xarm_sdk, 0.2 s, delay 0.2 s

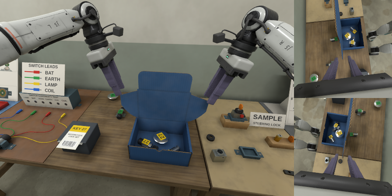R 615 -159 1041, -1 26 -97, 100 1 0, 40. L 605 189 1053, 3 -28 -96, -100 -7 -1, 40. Base. Camera 158 13 1323, 82 12 -56, 15 -99 0
right.set_servo_cartesian([614.6, -158.8, 1040.8, -179.7, -14.9, 90.7])
right.set_gripper_position(262)
left.set_servo_cartesian([604.8, 189.5, 1052.7, -179.4, -16.3, -86.2])
left.set_gripper_position(265)
base.move(0.0, 0.0, 0.0)

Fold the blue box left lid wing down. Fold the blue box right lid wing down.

right.set_servo_cartesian([614.4, -159.0, 1040.4, -179.8, -14.8, 90.5])
left.set_servo_cartesian([609.8, 191.9, 1040.8, -180.0, -14.9, -89.0])
